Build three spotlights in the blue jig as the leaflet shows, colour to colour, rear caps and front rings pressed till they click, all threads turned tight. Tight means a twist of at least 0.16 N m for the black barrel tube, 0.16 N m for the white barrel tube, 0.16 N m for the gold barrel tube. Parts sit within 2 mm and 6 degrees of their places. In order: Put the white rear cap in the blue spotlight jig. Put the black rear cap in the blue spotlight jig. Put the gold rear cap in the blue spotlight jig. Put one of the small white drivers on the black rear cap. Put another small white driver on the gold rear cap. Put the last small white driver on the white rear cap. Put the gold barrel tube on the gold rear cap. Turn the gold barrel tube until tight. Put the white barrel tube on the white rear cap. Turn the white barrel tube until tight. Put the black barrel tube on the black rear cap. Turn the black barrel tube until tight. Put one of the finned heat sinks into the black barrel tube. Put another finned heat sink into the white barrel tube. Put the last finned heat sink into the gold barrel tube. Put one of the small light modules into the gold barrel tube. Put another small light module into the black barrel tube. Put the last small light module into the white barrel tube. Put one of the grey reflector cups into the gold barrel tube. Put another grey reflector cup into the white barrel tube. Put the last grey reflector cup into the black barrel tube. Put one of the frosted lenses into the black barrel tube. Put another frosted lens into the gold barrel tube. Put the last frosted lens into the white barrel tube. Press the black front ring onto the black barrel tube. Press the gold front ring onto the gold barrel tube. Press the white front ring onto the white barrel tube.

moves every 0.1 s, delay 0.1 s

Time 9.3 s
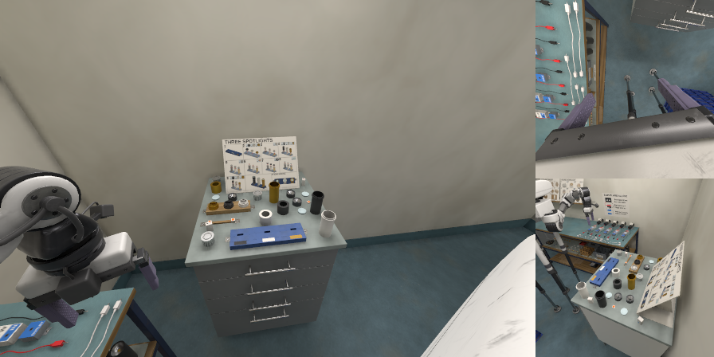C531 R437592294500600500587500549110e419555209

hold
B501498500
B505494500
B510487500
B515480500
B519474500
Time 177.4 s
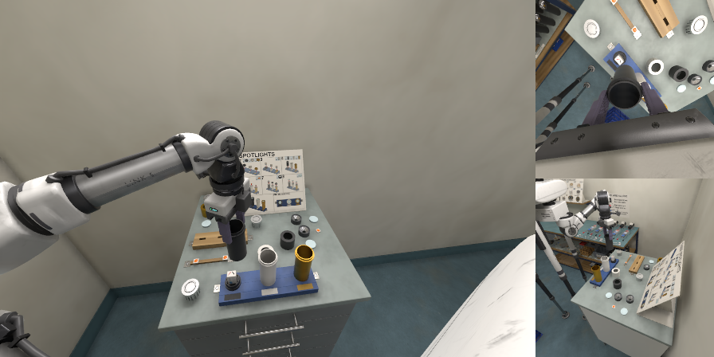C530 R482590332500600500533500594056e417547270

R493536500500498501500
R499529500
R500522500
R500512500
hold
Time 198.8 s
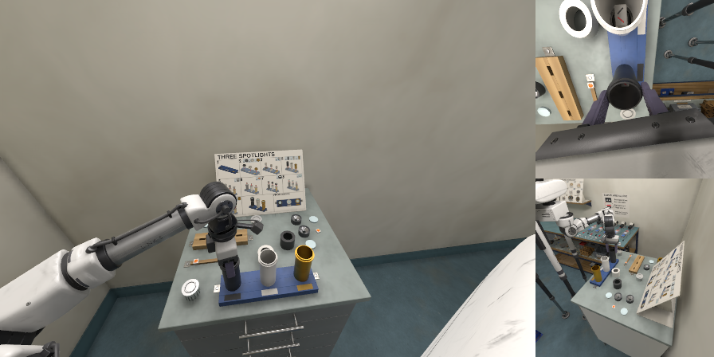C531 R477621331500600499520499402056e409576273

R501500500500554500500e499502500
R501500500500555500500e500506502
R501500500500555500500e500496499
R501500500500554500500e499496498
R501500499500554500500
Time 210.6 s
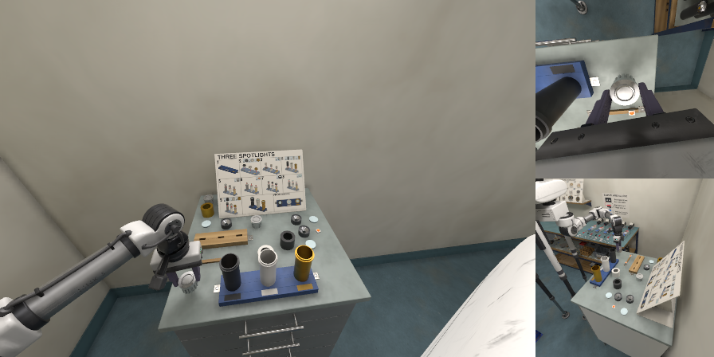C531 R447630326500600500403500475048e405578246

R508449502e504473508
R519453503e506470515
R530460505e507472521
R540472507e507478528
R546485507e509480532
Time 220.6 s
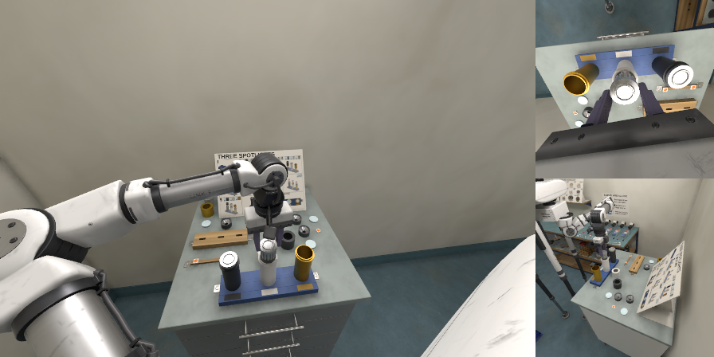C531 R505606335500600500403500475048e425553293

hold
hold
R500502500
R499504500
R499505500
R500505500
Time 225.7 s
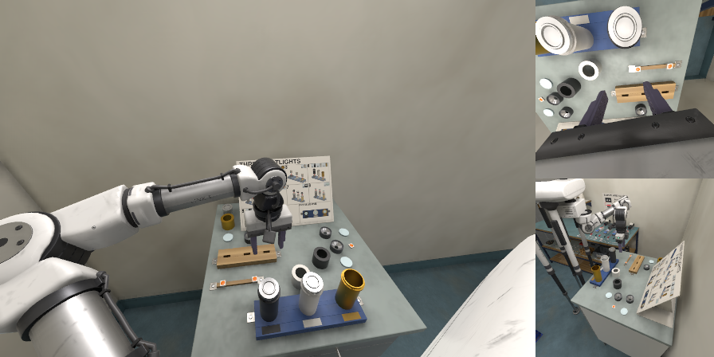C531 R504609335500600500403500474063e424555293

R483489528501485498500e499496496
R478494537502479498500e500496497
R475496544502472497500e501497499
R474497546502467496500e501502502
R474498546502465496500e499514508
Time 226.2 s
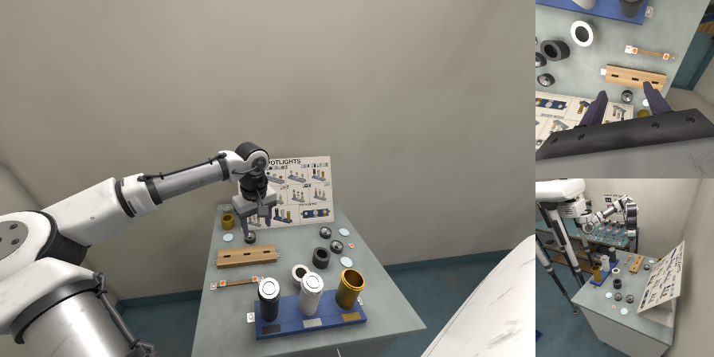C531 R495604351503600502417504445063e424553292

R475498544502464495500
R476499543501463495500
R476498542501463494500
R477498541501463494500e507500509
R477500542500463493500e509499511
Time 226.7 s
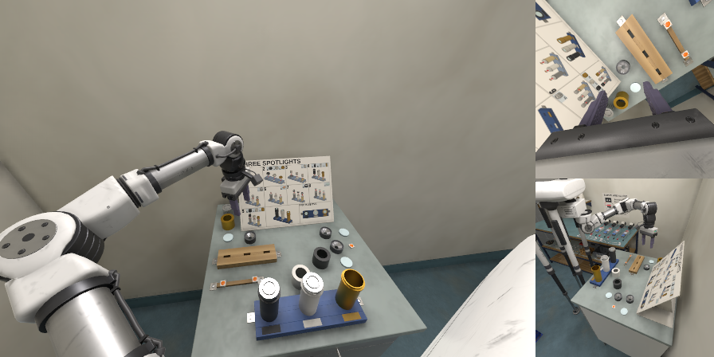C531 R482603376509599508471511405063e425558297

R476501543499464493500e510502513
R476502544499464492500e512505517
R475506545499465492500e514509520
R475510546499467493500e518511524
R476517544499472493500e520513526
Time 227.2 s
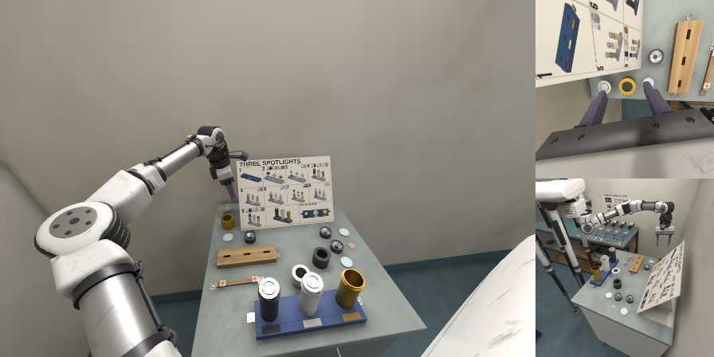C531 R468604399516598514539507408063e432560306

R478525540499477494500
R483536530499485496500
R489545520500492498500
R495546510500496500500
R499540503e497517500
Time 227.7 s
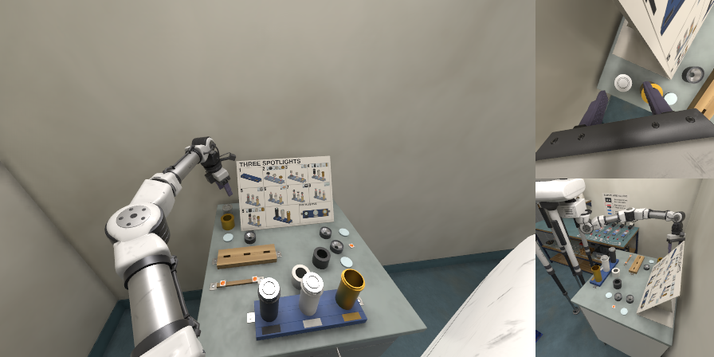C531 R458620417519597517569499428063e441571317

R500531500e496512498
R500524500e498510500
R500513500
R500504500
R500500500
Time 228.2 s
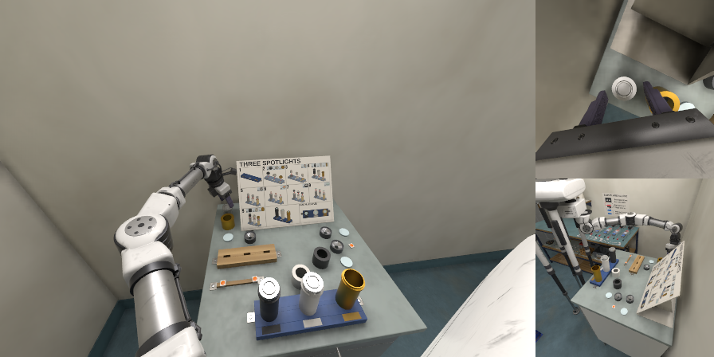C531 R458635418519597518570500429063e440578318

hold
hold
hold
R499508501
R497515502
R498515501
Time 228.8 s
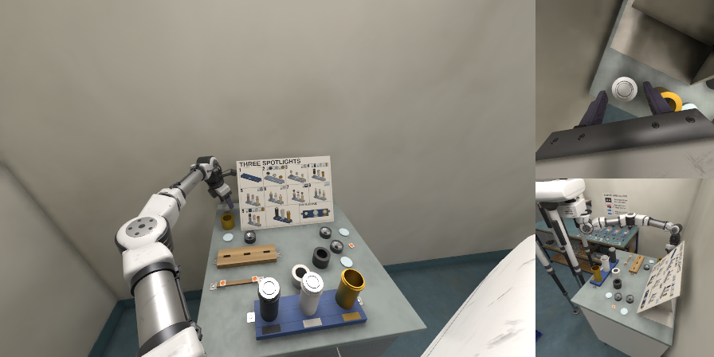C530 R458637419519597518570500429063e440579318

R499511500501500500500
R500508500
R500507500
hold
hold
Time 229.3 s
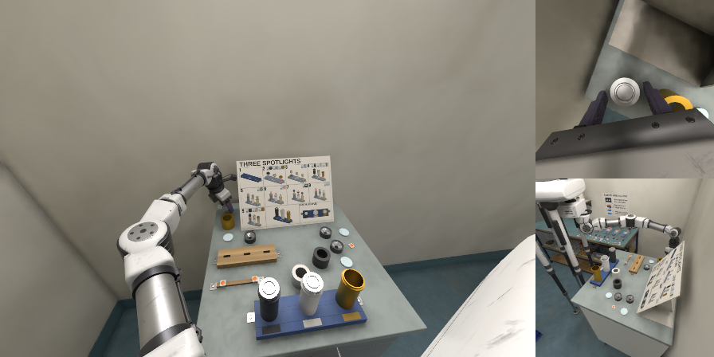C531 R457643419519596519570500429063e440582318

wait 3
R500500500500500500460
R500500500500500500460
R500500500500500500460
R500500500500500500460
R500500500500500500490
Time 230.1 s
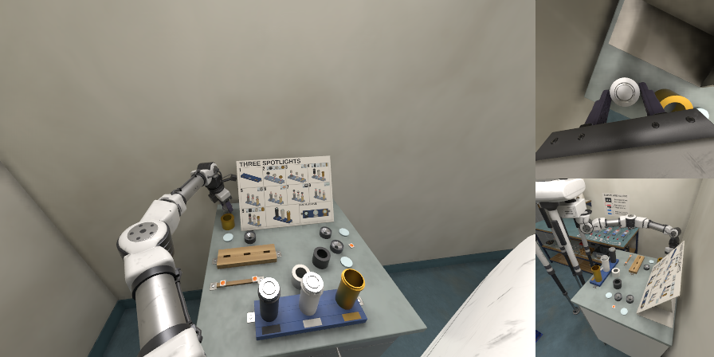C531 R457643419519596519570500429048e439582318

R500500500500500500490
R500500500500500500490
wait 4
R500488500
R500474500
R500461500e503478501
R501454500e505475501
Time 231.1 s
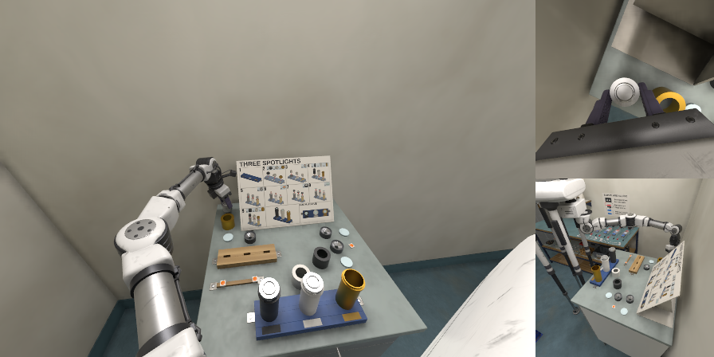C531 R457635419519596519570500429048e439580317

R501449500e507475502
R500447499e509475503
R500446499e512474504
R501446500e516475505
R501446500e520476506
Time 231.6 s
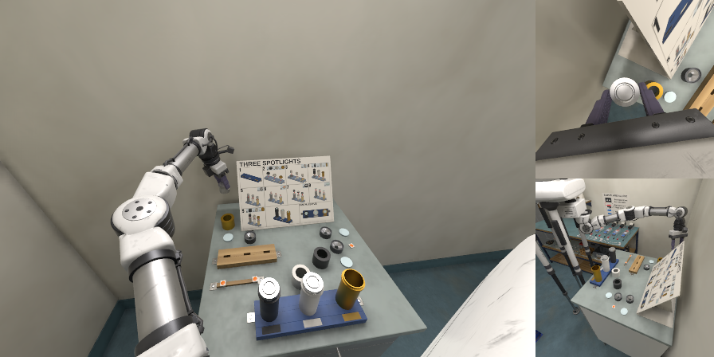C531 R457607419518597519570500429049e444566318

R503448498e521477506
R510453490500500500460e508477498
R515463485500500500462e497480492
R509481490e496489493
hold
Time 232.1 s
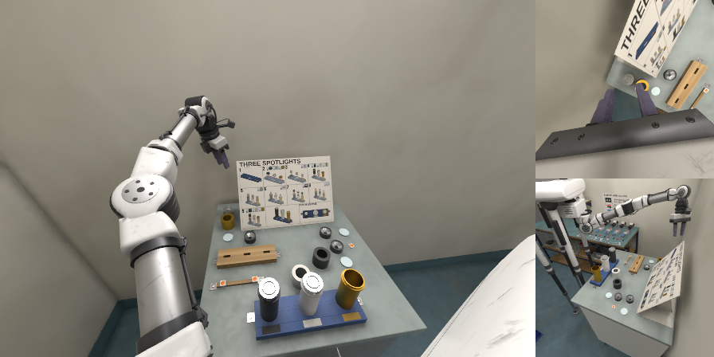C530 R461583415518597519570501429038e449554318

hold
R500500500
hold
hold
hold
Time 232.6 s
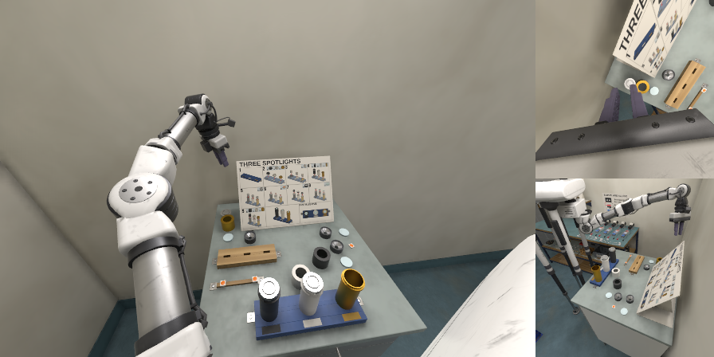C530 R461583415518597519570500429012e449553317

hold
R500500500499498500540
R499501499496490499540
R497502497493480497540
R497508497491473496540
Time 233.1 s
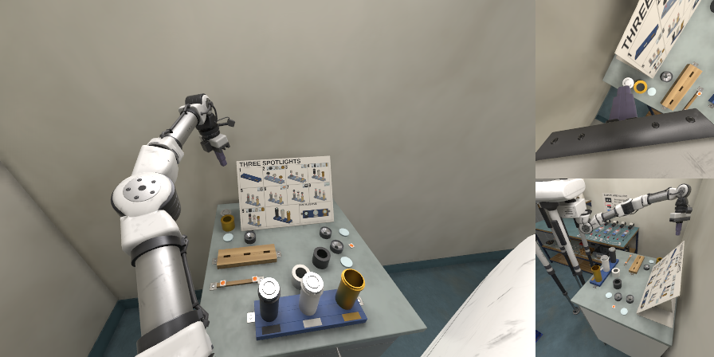C531 R461583414517597517577497437005e450553318

R496514496489469496540
R497516496488467497537
R497515497488467497500e510503507
R498515497488467498500
R498514497488466499500
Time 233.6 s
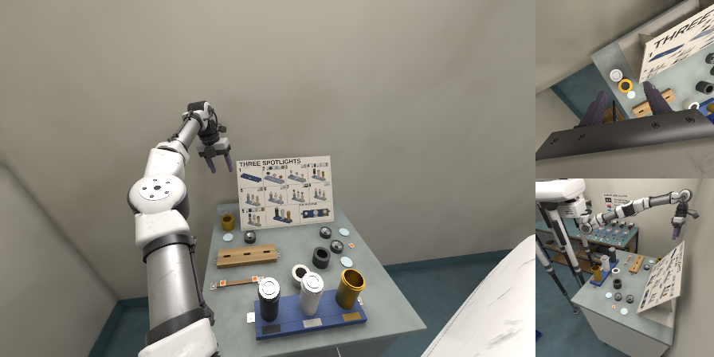C531 R459590412516598506599484494063e453555321

R497515496488466500500
R497516497489467501500
R497519497489467502500
R497524496489467502500
R496534496490471502500
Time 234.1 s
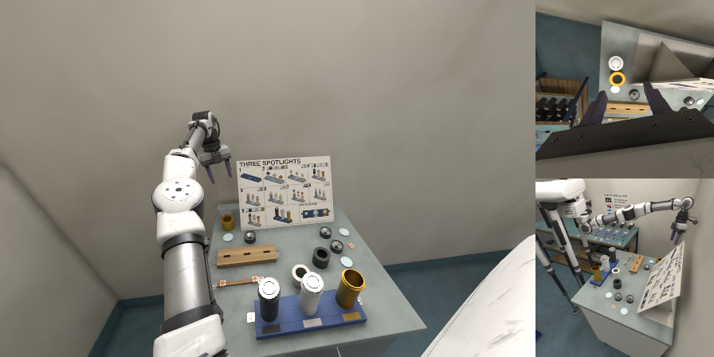C531 R458599411514599495582491557063e459560325

R496544497492476502500e491516500
R498548499496485502500
R499548500498494501500
R499543500
R500538501
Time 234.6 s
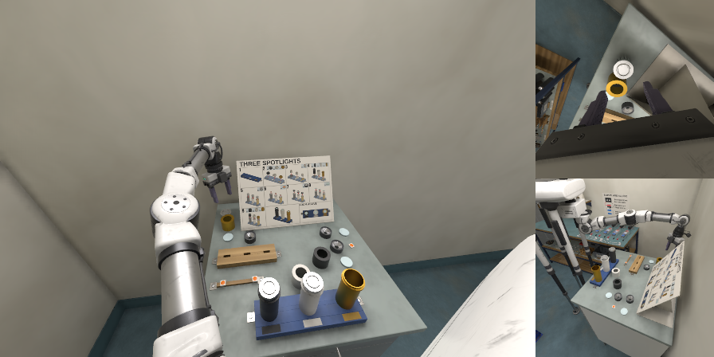C531 R457623409514598489561500579063e455569326

R500530501
R500522500
R499511500
hold
hold
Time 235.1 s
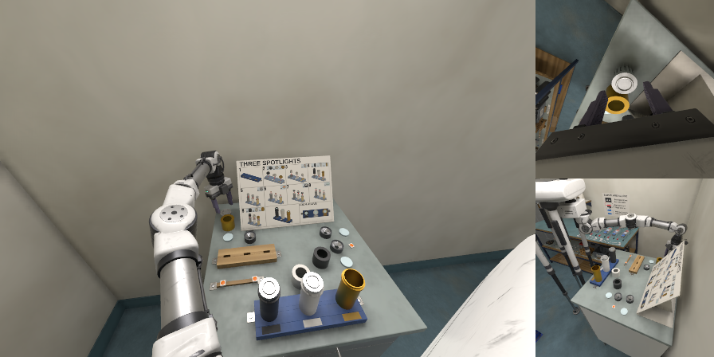C531 R456635409514598489562500579063e452576325

R500500500
R501502500
R501505500
R500506500
R500505500
R501505500
R501506500e499498498
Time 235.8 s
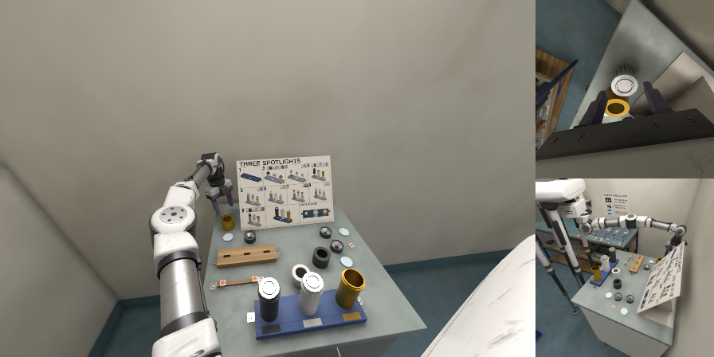C531 R457638409514598489562500579063e451578325

R500506499e498499498
R500505499
R500506500
R500505501
R500506500
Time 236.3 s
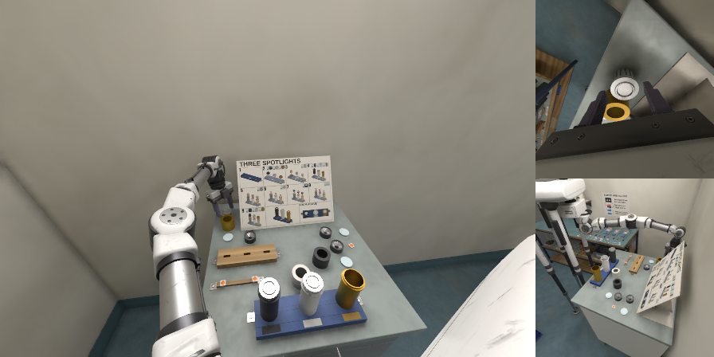C531 R457641409514598489562500579063e451578325

R500505500
hold
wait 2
R500500500500500500460
R500500500500500500460
R500500500500500500460
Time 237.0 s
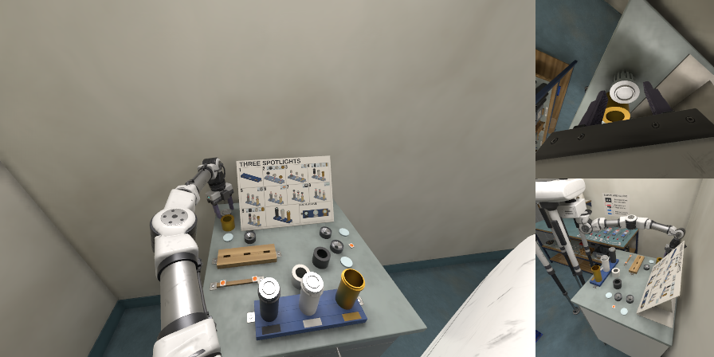C531 R457643409514598489562500579063e451579325

R500500500500500500460
R500500500500500500490
R500500500500500500490
R500500500500500500490
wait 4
R500487500
R500473500
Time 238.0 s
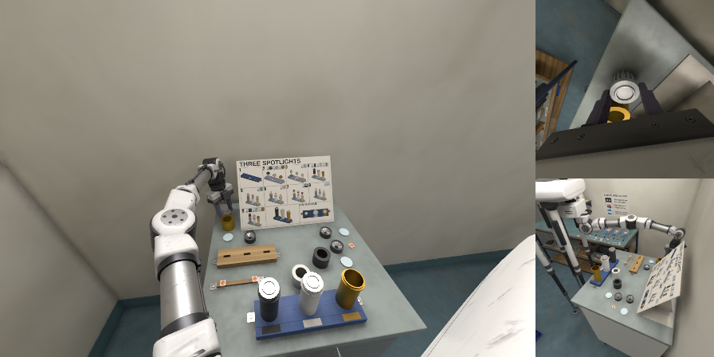C531 R457641409514598489562500579048e451578325

R500460499
R501453499
R501448499e510475500
R503447498500500500500e511472499
R511450490
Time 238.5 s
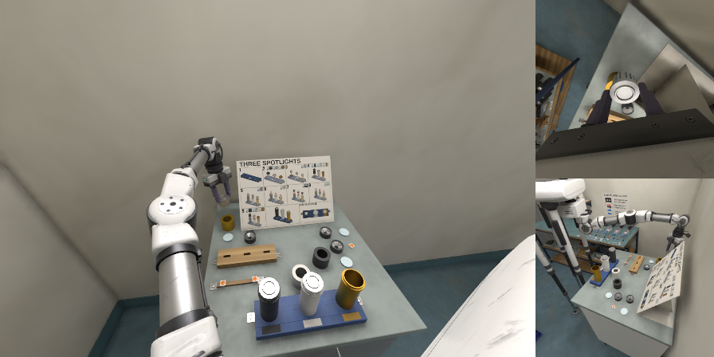C531 R457618409514598489561500579048e453570325

R521457482
R530468474
R537478469e476477474
R540486466e480478476
R541491464e483482478
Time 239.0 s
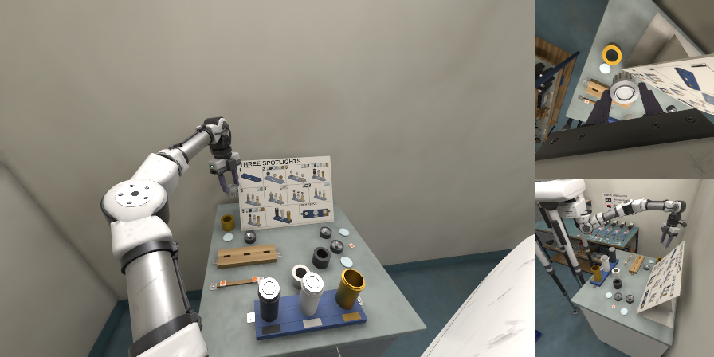C531 R474600395513599490561500579048e444553313

R542495463e484492483
R542497464e486500488
R542499464e490501491
R543500464e492506496
R542500464e495506499
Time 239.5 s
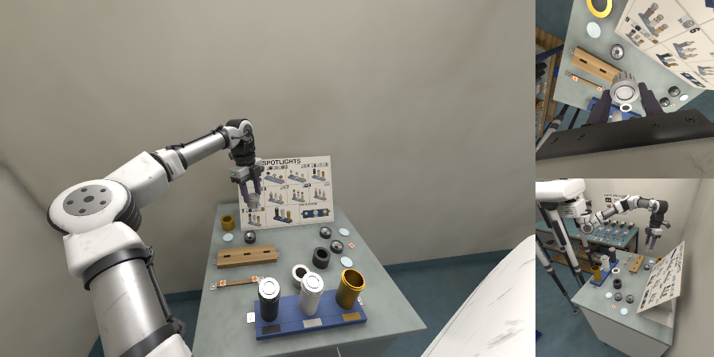C531 R494598377513599490561500579048e438550307

R542501464e498503500
R542503463e500509505
R543503463
R543503464
R543503464e510504511
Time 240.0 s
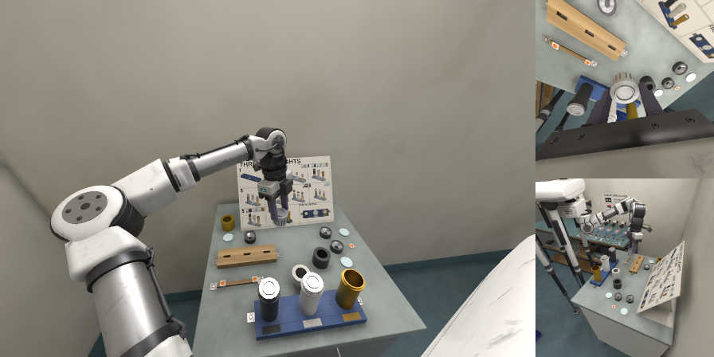C531 R516599357513599490561500579048e437553308

R542503464e512509515
R542503464
R542503464
R542502464e524501517
R541502464e526507520
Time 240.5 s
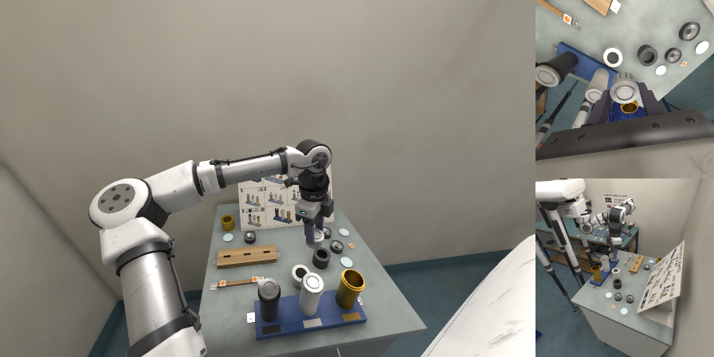C530 R541601335513599490561500579048e447554317

R540503466
R536504469
R530506473
R521511482
R512514490
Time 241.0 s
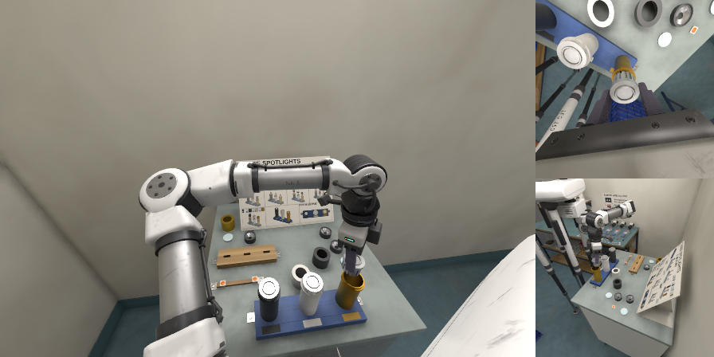C531 R558603320513599490561500579048e459554323

R505509496
hold
hold
R498501500
R497502500
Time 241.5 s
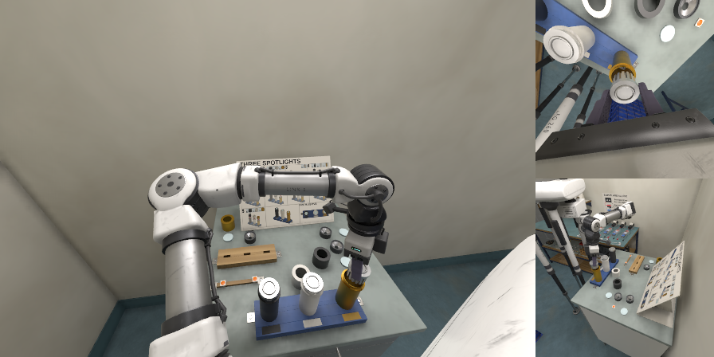C531 R560607318514599490561500579048e461555324

R497503500
R499503500
R500503500
R500504500
R500506500
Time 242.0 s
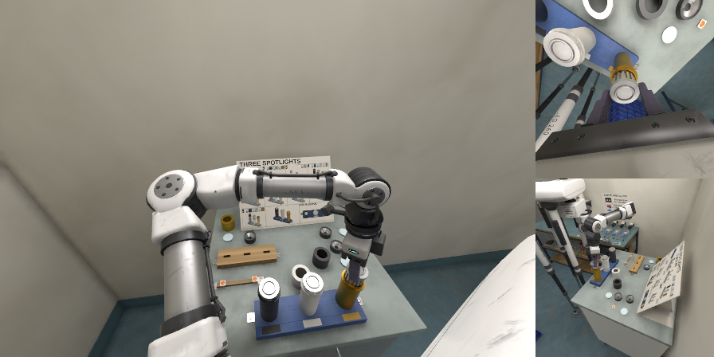C531 R559609318514599490561500579048e461555324

R500508500
R500510500
R500512500
R500511500e501500500
R500508500e501500500
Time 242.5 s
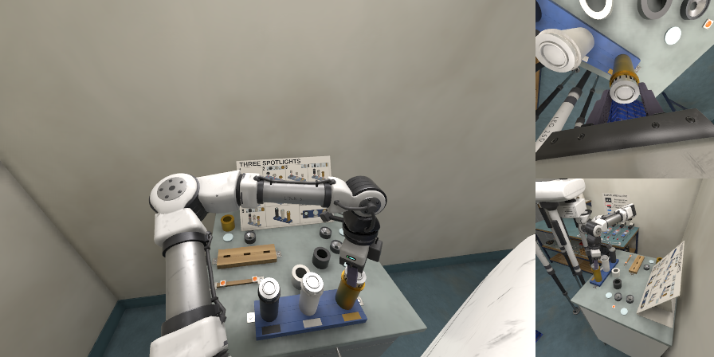C531 R559614318514598490561500579048e460558325

R500506500
R500505500
hold
hold
R500501500500500500515
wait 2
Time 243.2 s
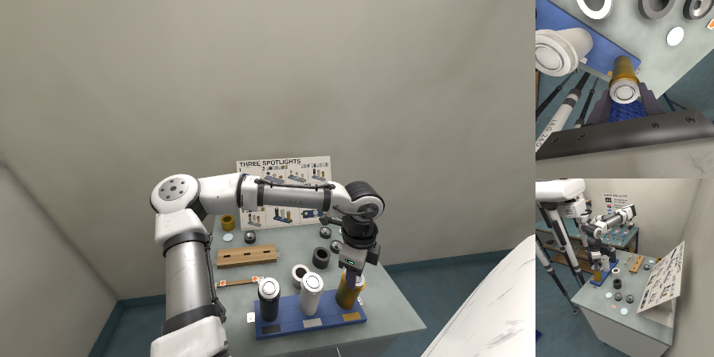C531 R559616318514598490561500579048e460558325

hold
hold
hold
R500487500
R501474502500501500500
R505469511501508500500
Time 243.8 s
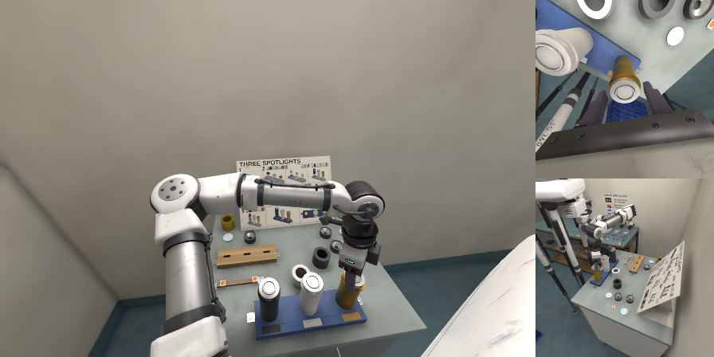C531 R559614318514598490561500579063e460558325

R511473520503517500500
R516490529505527500500e522505510
R518508533506535499500e525514513
R517518532506538499500
R515521530506538500500
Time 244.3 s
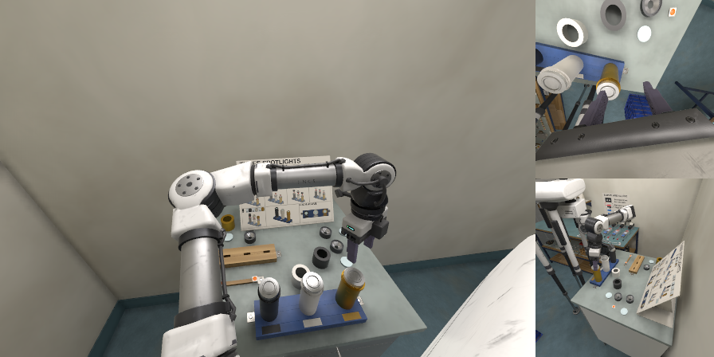C531 R566607332511599491590494543063e472561330

R514523528506538500500
R514523527506538500500e520516508
R514523527506538500500e521514507
R514523527506539500500e521514506
R515524528505539501500e522515505
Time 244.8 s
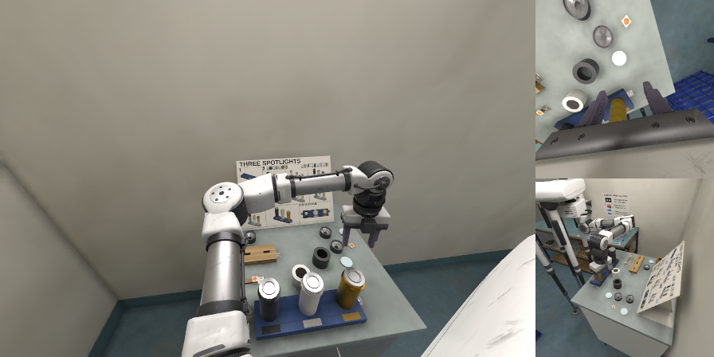C531 R574619347506600495596493472063e483571335

R515525529504539501500e523514504
R516526531504538501500
R517528532504537502500
R516530529503530502500
R513531524502522501500
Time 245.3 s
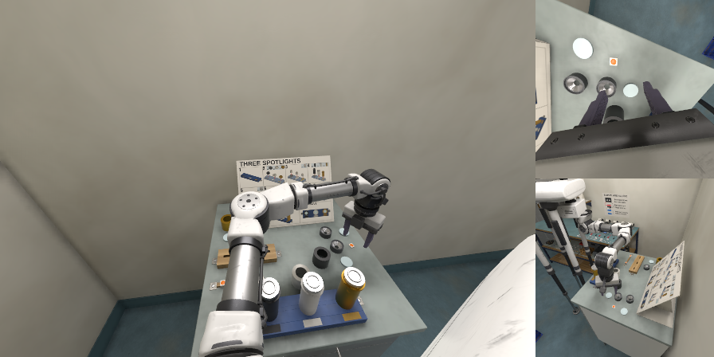C531 R583633363501600499554498416063e498579337

R508527516502513500500e512512500
R504522509501506500500e508506500
R502512504e501504501
R501504501
hold
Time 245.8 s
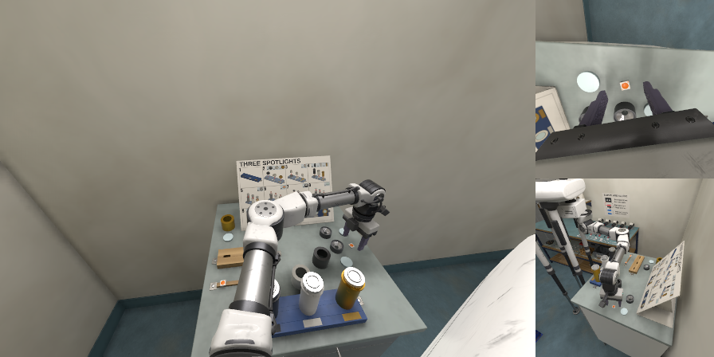C531 R587645369500600500539500408063e502584337

hold
R500508500500501500469
R500515500
R501514499
R501508499
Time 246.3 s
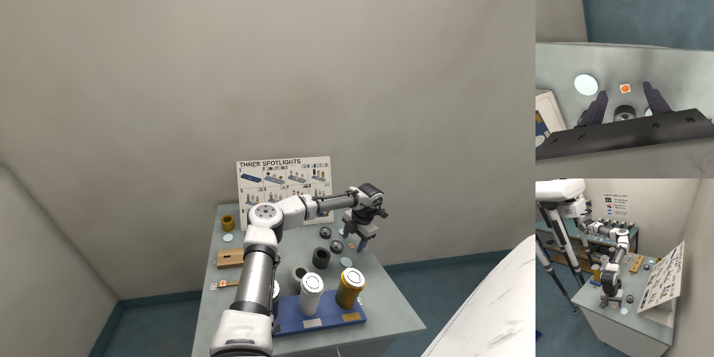C531 R586648369500600500538500408056e502586337

R500504500
hold
hold
hold
R500500500501500500468
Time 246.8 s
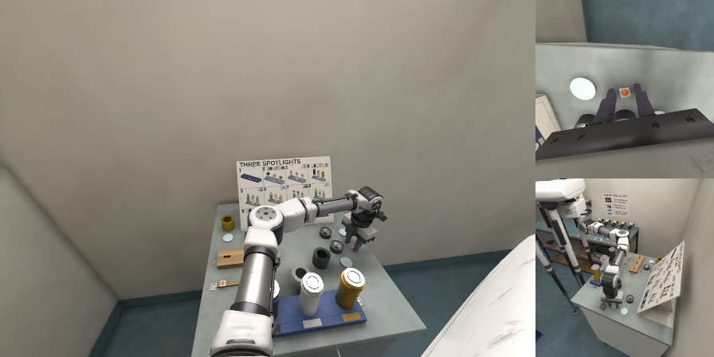C531 R587651369500600500538500408032e502588337

hold
hold
hold
hold
hold
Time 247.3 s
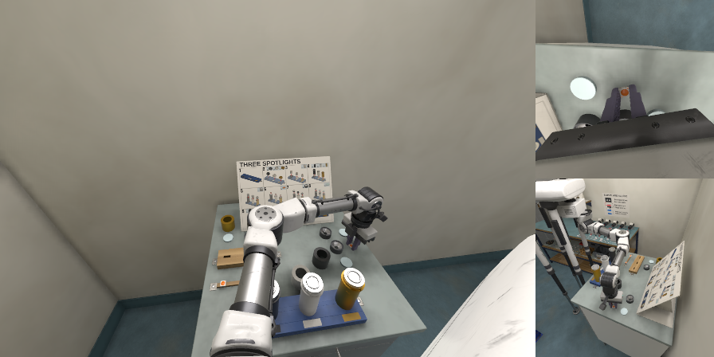C531 R587651369500600501538500408017e502587337

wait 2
R499487497
R497474493499498500500
R491467483500491500500e484480500
R485467473500484500500e477478500
R481466466499478500500e473481499
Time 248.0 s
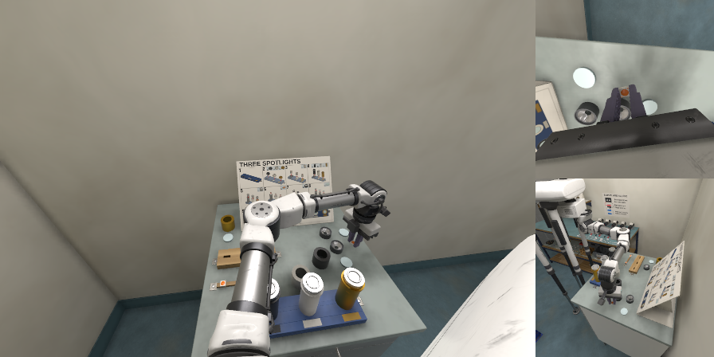C531 R584639364500600501547501412016e496579337

R480465462499472500500e472479497
R479466460499468500500
R479466460499466500500
R479466461499465500500e478476493
R480466461499465500500e479472491
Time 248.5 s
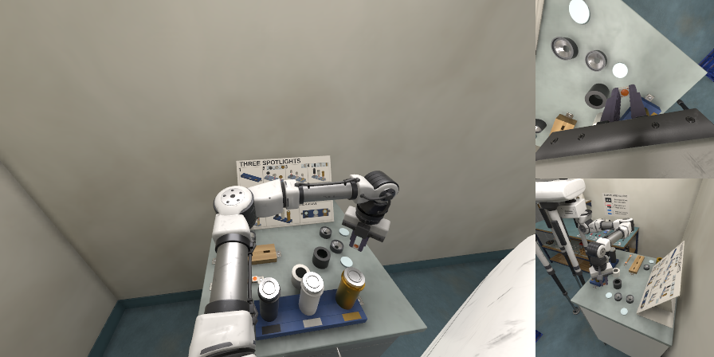C531 R573620344501600501587500450016e481568334

R479467460499466500500
R479470459499468500500
R480481462499474500500
R482493467499480500500
R488507478499488500500
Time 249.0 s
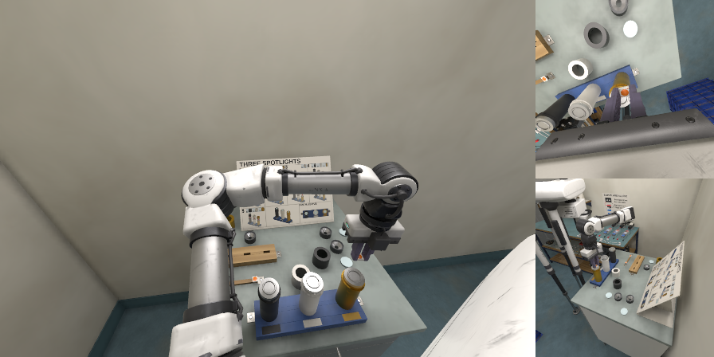C530 R561606323500600501600500504016e471557329

R495516489499494500500
R499513497
hold
hold
hold
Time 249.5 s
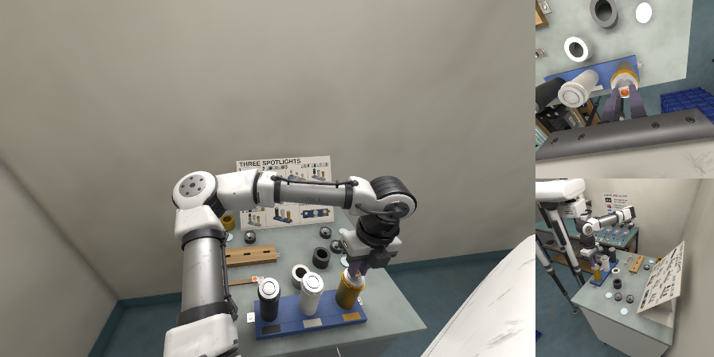C531 R559611318500600500599500513016e469558329

R500504500
R500508500e500500500
R500507500
R500504500
hold
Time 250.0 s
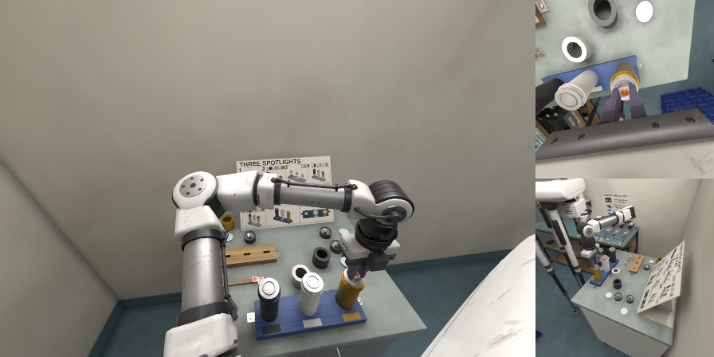C531 R559614318500600500599500512016e469559329

R500501500
hold
hold
R500500500500500500512
hold
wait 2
